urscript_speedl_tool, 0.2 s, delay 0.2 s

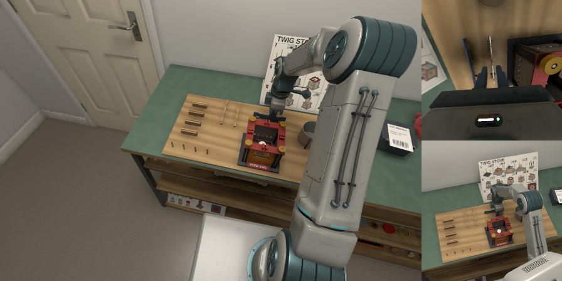R 246 629 560, -2 100 -8, -24 -8 -97, 20. Camera 710, 0 81 58, 100 0 0

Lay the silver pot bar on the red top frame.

speedl(in_tool([0.001, 0.001, 0.018, 0.00, 0.00, 0.00]), a=5)
rq_move(209)
